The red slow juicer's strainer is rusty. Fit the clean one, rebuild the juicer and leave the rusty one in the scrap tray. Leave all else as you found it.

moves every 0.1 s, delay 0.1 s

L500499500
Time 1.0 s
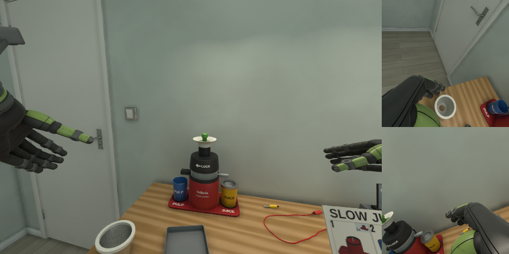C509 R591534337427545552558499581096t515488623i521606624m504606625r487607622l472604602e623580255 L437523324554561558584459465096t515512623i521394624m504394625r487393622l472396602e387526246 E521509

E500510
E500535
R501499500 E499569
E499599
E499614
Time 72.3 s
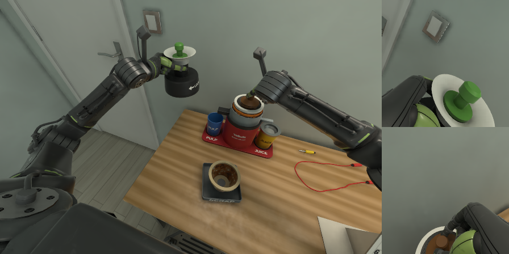C547 R564585373474575561592500539010t515528624i515561625m506545563r490543556l478542551e603563277 L490562390582535544548499412052t515487624i523421626m506420625r490457556l478459551e407583308 E521547

R500513498
R501509498t503516496i502486496
R501505498
hold
hold
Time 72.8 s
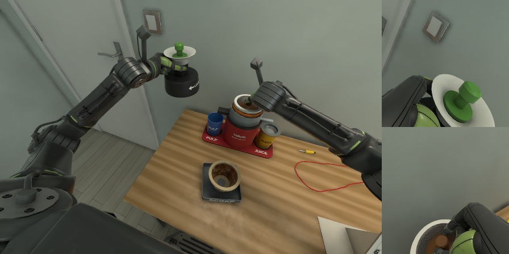C547 R564590372474575561592500539010t516528624i515562626m506545563r490543556l478542551e603567277 L490562390582535544548499412052t515487624i523421626m506420625r490457556l478459551e407583309 E521547

hold
R500500499t502511497i502489497
Rt500504499i500496499
Rt500499500i500501500
Rt500497500i500503500
R500499499t500495500i500505500
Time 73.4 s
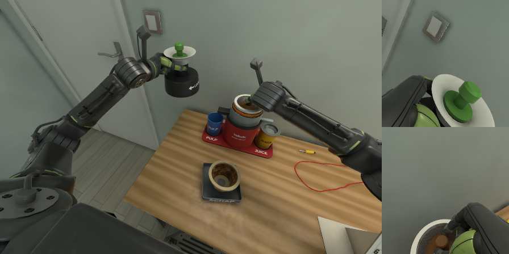C547 R564591372474575561592500539012t516527624i515562626m506545563r490543556l478542551e603567277 L490562390582535544548499412052t515487624i523421626m506420625r490457556l478459551e407583309 E521547

Rt500484500i500519499m500498503r500498504l500498504
Rt500474500i500528499m500498505r500499503l500499503
Rt499468499i500534499m500499509r500498507l501498506
Rt499475498i500526498m500500506r500499504
Rt500488498m500501506r500500504l500500503
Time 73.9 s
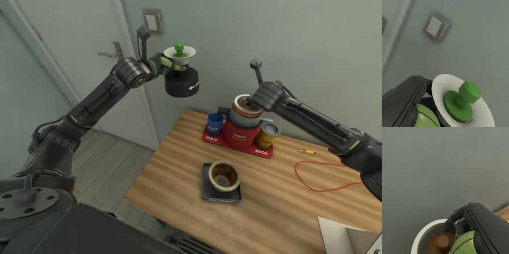C547 R563591372474575561592500539051t516502625i515592626m506543568r490542560l478540554e603567277 L490562390583535544548499412052t515487624i523421626m506420625r490457556l478459551e408583309 E521547

Rt500495499r500500502l500500502
Rr500500502l500500502
Rl501499502
Rr500500502
Rr500499501
Rr500499501
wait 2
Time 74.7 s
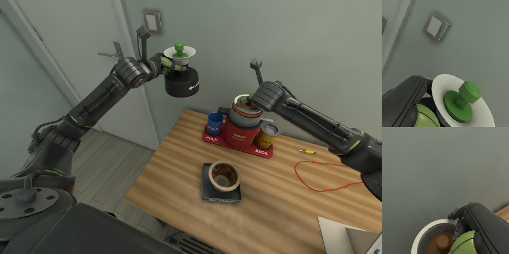C547 R563591372474575561592500539072t515488623i515606624m506544574r490540566l479539559e603567277 L490562390582535544548499412052t515487624i523421626m506420625r490457556l478459551e407583309 E521547

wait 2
R501497498 L502498498
R501487498 L511498495500498500500
R501476498e500485503 L523497492500495500500
R503465497 L536497489500492501500
R507459494501502500500 L545496487500491501500
R514459486502504500500 L550495485500490500500e557507522
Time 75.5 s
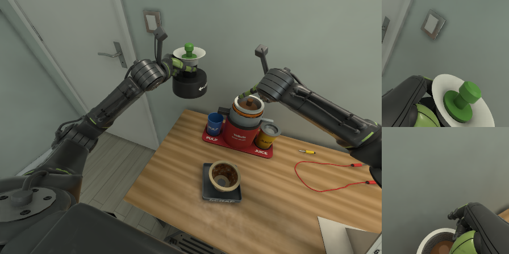C547 R565580372474575561592500538072t515488623i515606624m506544574r490540566l479539559e604562277 L501562387578536551555499416052t515487624i523421626m506420625r490457556l478459551e417587313 E521547

R521464478503505500500 L551495485500490500500e559502519
R529470472504507501500 L550495485500490500500e561500515
R534477468505508501500 L551496485500490500500e563497510
R536480466505509501500 L551497485500490500500e563493506
R536481466505509501500 L551496485500490501500e562490501
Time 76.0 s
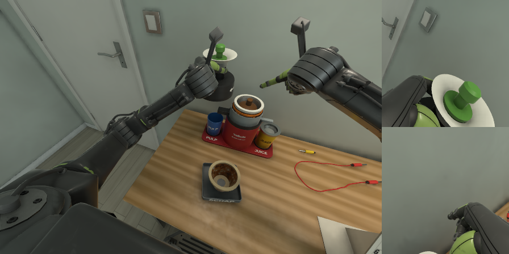C547 R578563359482570569596499527072t515488623i515606624m506544574r490540566l479539559e613555270 L528561381567537564569499428052t515487624i523421626m506420625r490457556l478459551e449588323 E521547

R536482466504509501500 L549496485500490501500e561487497
R536482466504509501500 L549496486500490500500e560485492
R535481467505509501500 L548500486499490500500e557482489
R534481467505509501500 L545504487499491500500e546477490
R533482468504508500500 L532514491500494500500e528481494
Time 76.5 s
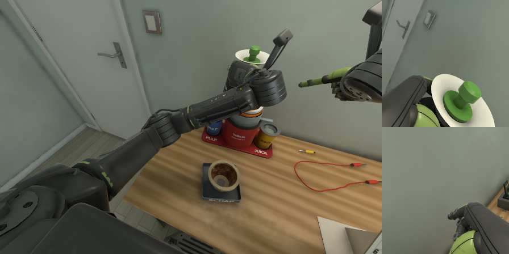C547 R598553342493563577599499510072t515488623i515606624m506544574r490540566l479539559e624554255 L554561375553538575582500442052t515487624i523421626m506420625r490457556l478459551e481581321 E521547

R530482470504508500500 L516523495500497500500e511490498
R523485476504507500500 L504526498e498497502
R515489484503505500500 L499521500e496498503
R507494492 L498512500e498499502
R502497497
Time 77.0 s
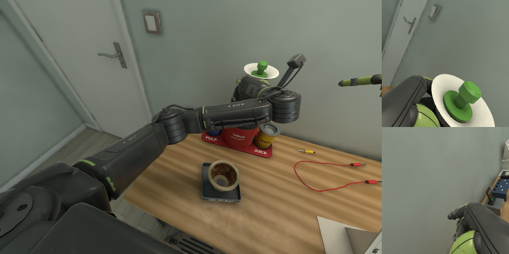C547 R612546330502558582600500498072t515488623i515606624m506544574r490540566l479539559e631552241 L561572373550538578584500446052t515487624i523421626m506420625r490457556l478459551e487575320 E521547

hold
hold
hold
hold
R497499499 L497498499
R496498500 L497498500
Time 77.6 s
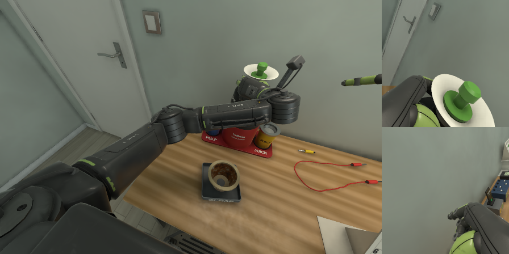C547 R613546330502558582600500498072t515488623i515606624m506544574r490540566l479539559e631552240 L561572373550538578584500446052t515487624i523421626m506420625r490457556l478459551e486575321 E521547

L497498500
L498498499500499500500
hold
hold
hold
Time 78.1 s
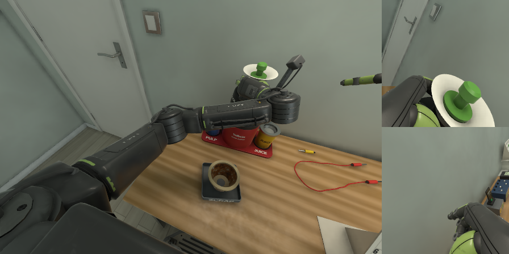C547 R612546330502558582600500498072t515488623i515606624m506544574r490540566l479539559e631552241 L561572373549539578585500447052t515487624i523421626m506420625r490457556l478459551e487575321 E521547

L498499500t504468493i500514498
L497501500e498496502
L497503500499500500500
L498503499
L499504499
L499503499
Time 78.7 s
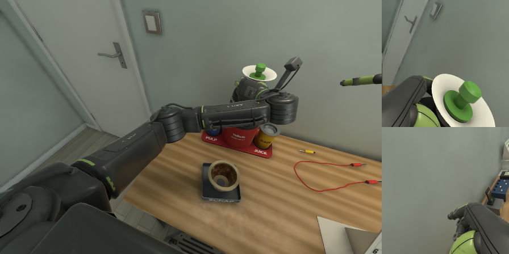C547 R612546330502558582600500498072t515488623i515606624m506544574r490540566l479539559e631552241 L560574374549539578585500447052t515488624i524421626m506420625r490457556l478459551e486575321 E521547

L499503499
L499503499
L498503499
L498503499
L498504499
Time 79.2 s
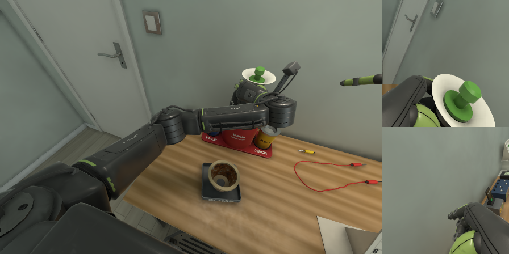C547 R612546330502558582600500498072t515488623i515606624m506544574r490540566l479539559e631552241 L561577373549539578585500447052t515488624i524421626m506420625r490457556l478459551e486576321 E521547

L499504499
hold
hold
hold
Le502508496
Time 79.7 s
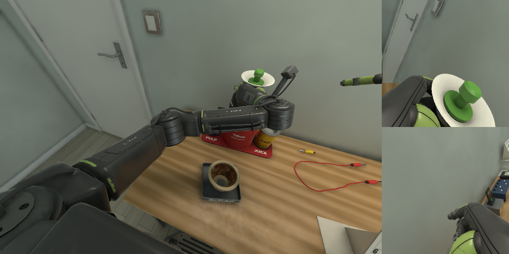C547 R612546330502558582600500498072t515488623i515606624m506544574r490540566l479539559e631552241 L561579374549539578585500447052t515487624i524421626m506420625r490457556l478459551e486578320 E521547

L499498499e504517491
Le506520488
L498497499e506518488
Le504511492
L498498499501500499500
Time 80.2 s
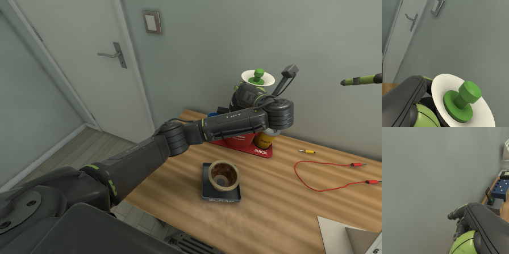C547 R612546330502558582600500498072t515488623i515606624m506544574r490540566l479539559e631552241 L561579373549540577585500447052t515488624i524421626m506420625r490457556l478459551e488585316 E521547

hold
hold
Lt502468493m500515497
L499500499
L499502499
L498504499
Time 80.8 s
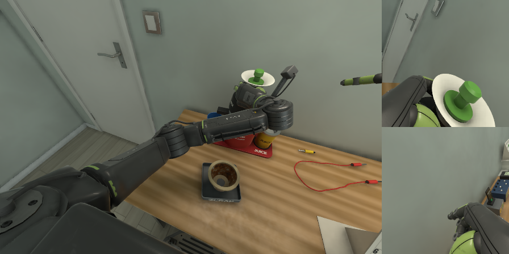C547 R612546330502558582600500498072t515488623i515606624m506544574r490540566l479539559e631552241 L561579373549539578585500447052t515487624i524421626m507420625r490457556l478459551e488586315 E521547

L498505500
L499504500
L498503500499503501500
L498504500499507501500
L497504501499512500500
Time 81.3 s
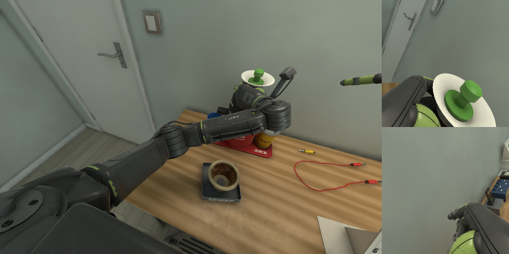C547 R612546331502558582600500498072t515488623i515606624m506544574r490540566l479539559e631552241 L561579374551538577584500445052t516487624i525421626m507420625r490457556l478459551e487587316 E521547

L497504501499516500500
L497504501499519501500
L497504501499520501500
L497504501499520500500
L497504501499519500500
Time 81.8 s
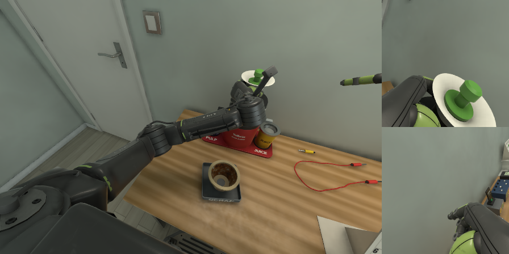C547 R612546331502558582600500498072t515488623i515606624m506544574r490540566l479539559e631552241 L561579374572539557562500422052t517487624i525420626m507420625r490457556l478459551e474591319 E521547

L498504501499519501500
L498504501500520501500
L498504501500520501500
L498504500499520501500
L499504500499520501500
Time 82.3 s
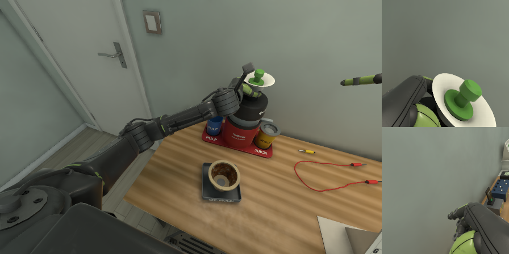C547 R613546330502558582600500498072t515488623i515606624m506544574r490540566l479539559e631552241 L561579374587539529531501405052t517487624i525420626m507419625r490457556l478459551e459591322 E521547

L499505500499520500500
L499505500499520500500
R499499499 L499505500499520501500
L500505500499520501500
L500505500499519501500
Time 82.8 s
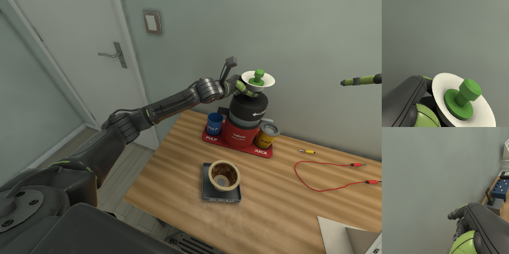C547 R612546330502558582600500498072t515488623i515606624m506544574r490540566l479539559e631552241 L561579374592539496496501400052t517486624i525419626m508418625r490457556l478459551e448584325 E521547

L500505500499518501500
L500505501499517501500
L499504501499516501500
L500504501499516501500
L500504501500515501500
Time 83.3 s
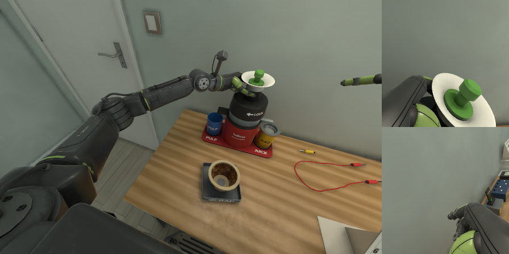C547 R612546330502558582600500498072t515488623i515606624m506544574r490540566l479539559e631552241 L561579375587538468465501406052t517486624i525419626m507419625r490457556l478459551e445572329 E521547

L500504500500513500500
L500504500499511500500
L499504499499510500500
L499504499500509501500
L499504499500509501500
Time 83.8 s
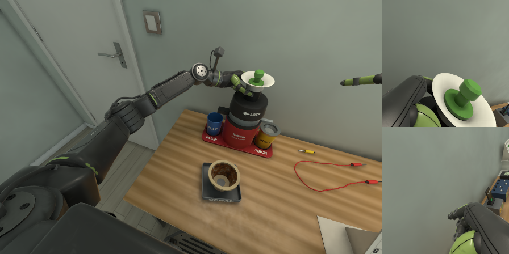C547 R612546330502558582600500498072t515488623i515606624m506544574r490540566l479539559e631552241 L561579375579538452448501415052t518486624i525420626m507419625r490457556l478459551e452576328 E521547

L499504499499509501500
L499504500499509501500
L499504500500509500500
L499504500500509500500
L499503500499509501500
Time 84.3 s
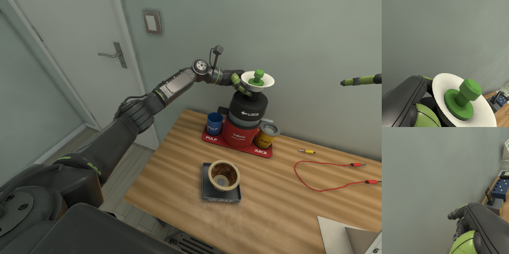C547 R612546330502558582600500498072t515488623i515606624m506544574r490540566l479539559e631552241 L561579375572538442436502423052t519487625i525420625m507420624r490457556l478459551e460575329 E521547

L498503499499510501500
L498503499499509500500
L497503500500507500500
L496503500500505500500
L496503500499504500500
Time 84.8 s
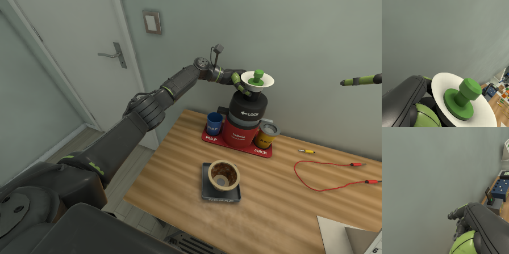C547 R612546330502558582600500498072t515488623i515606624m506544574r490540566l479539559e631552241 L562580375565537434428503431052t521488625i524421625m507421624r490457556l478459551e469570328 E521547

L496503499499504500500
L497503499500505501500
hold
hold
L496502499499502500500
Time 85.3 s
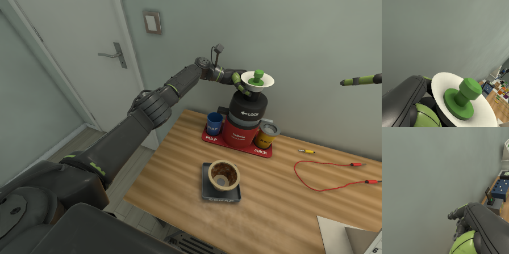C547 R612546331502558582600500498072t515488623i515606624m506544574r490540566l479539559e631552241 L562580375562537431425503434052t522488625i524422625m507421624r490457556l478459551e474567328 E521547

hold
hold
L498499500500500500500
hold
L498499499
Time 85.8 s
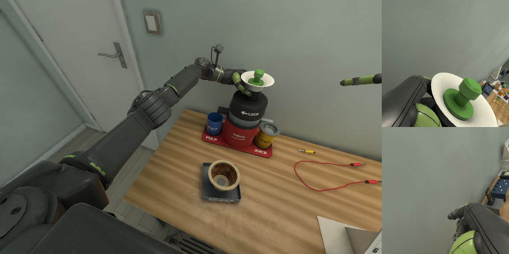C547 R612546331502558582600500498072t515488623i515606624m506544574r490540566l479539559e631552241 L562580375563537432426503433051t522488625i524422625m507422624r490457556l478459551e474567328 E521547

hold
L498500498t497471494i498512498m499512497
L497501498500502500500t498486498i499505499m500506499
L495503498t500501500i500499500m500499500
L494503499499503501500t500502500i501497500m500497500
Lt500504500i501495500m500495500
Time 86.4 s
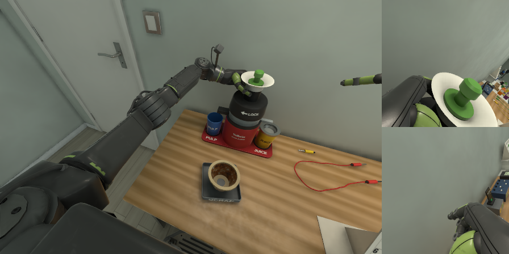C547 R612546330502558582600500498072t515488623i515606624m506544574r490540566l479539559e631552241 L562580374563537431425503434055t522490625i524420625m507420624r490457556l478459551e474568328 E521547

Lt497511499i500488500m500488500r500501502l500502502
L497501498500500500500t495522498i500478499m500476500r500502506l500502506
Lt495520498i499482500m500478501r500501504
Lt496512498r500503504l500501506
L498501499t498503499i499497500r500502504l500500505
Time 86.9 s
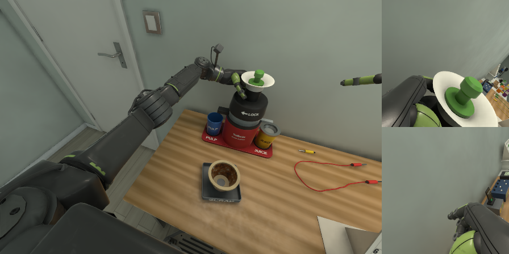C547 R612546330502558582600500498072t515488623i515606624m506544574r490540566l479539559e631552241 L561580374561537430424503435096t518510624i524399625m507398625r490459560l479461555e475567328 E521547

Li500497499l500500506
Lt499500500l500500506
Lr500500502l499499505
Lr500499501l499499504
Lr500499501l499499503
hold
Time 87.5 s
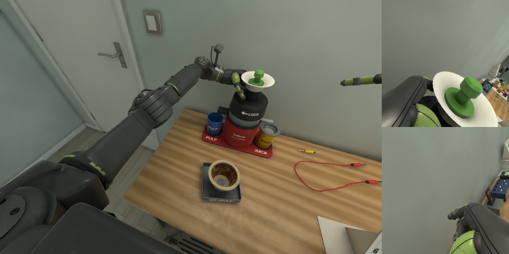C547 R612546330502558582600500498072t515488623i515606624m506544574r490540566l479539559e631552241 L561580374561538430424503435096t515513623i524397625m507394626r490460566l479461563e475566328 E521547

Ll499499501
hold
Ll499499500
hold
Ll500499500
Ll500499500
Ll499499499
Ll499499499
hold
Ll500500499
hold
hold
Ll500501499
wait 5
Ll500501500
hold
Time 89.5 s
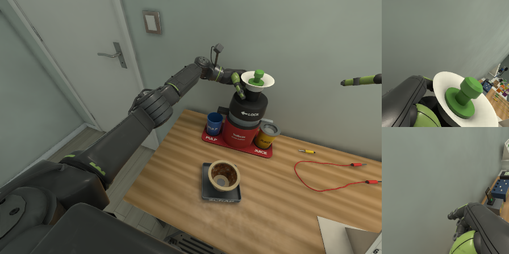C547 R612546330502558582600500498072t515488623i515606624m506544574r490540566l479539559e631552241 L561580374561538430424503435096t515513623i524396625m507394626r490460566l479461560e475566327 E521547

hold
hold
hold
hold
Ll500500499
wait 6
Ll499500500
hold
hold
hold
L492501502499497500500l500501501
L484502506499493500500
L474502512499488499500
L466500516499485499500
L460496514499483499500l500499499
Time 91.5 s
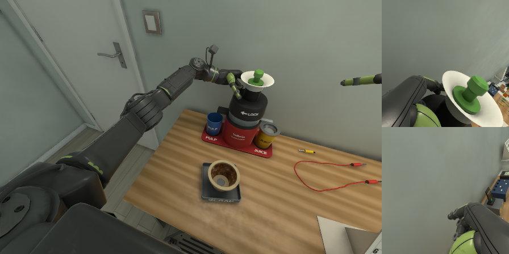C547 R612546330501558582600500498072t515488623i515606624m506544574r490540566l479539559e631552241 L556581377567538436431503428096t515513623i524396625m507394626r490460566l479462560e464572328 E521547

L457493508499482499500e439512496
L456491500500483500500
L456489494500484500500
L462489493500487499500
L472491494500490499500
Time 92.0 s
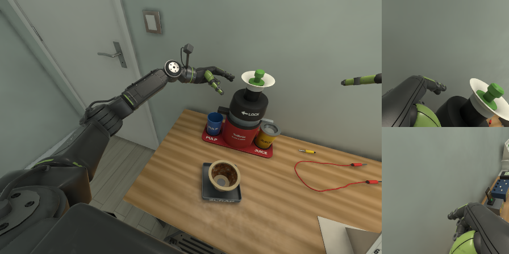C547 R612546330502558582600500498072t515488623i515606624m506544574r490540566l479539559e631552240 L534578382584537461457502410096t515513623i524396625m507394626r490460566l479461559e432577325 E521547

L485495496499495500500
L495498497499498500500
L500498498500500500500
hold
hold
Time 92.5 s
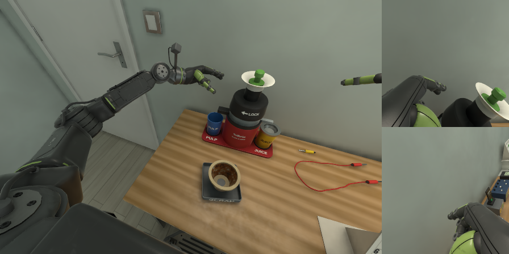C547 R613546330502558582600500498072t515488623i515606624m506544574r490540566l479539559e631552241 L527575381588537470466502406096t515513623i524396625m507394626r490460566l479461559e422576321 E521547

L499499499
hold
hold
hold
hold
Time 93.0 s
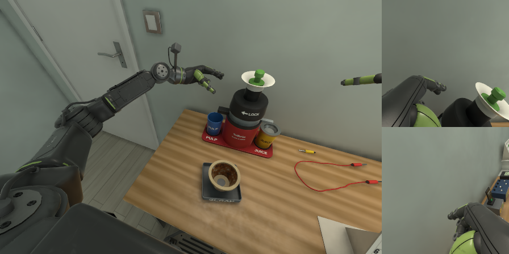C547 R612546330502558582600500498072t515488623i515606624m506544574r490540566l479539559e631552241 L526575381588537469466502406096t515513623i524396625m507394626r490460566l479461559e422576321 E521547

hold
hold
hold
hold
hold
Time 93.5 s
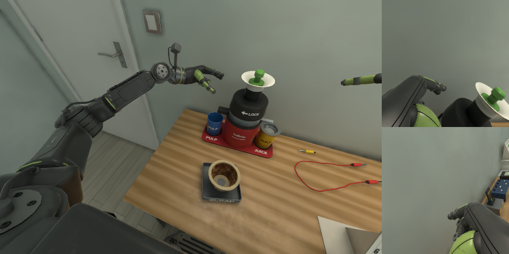C547 R612546330502558582600500498072t515488623i515606624m506544574r490540566l479539559e631552241 L526575381588537469466502406096t515513623i524396625m507394626r490460566l479461559e422576321 E521547

done
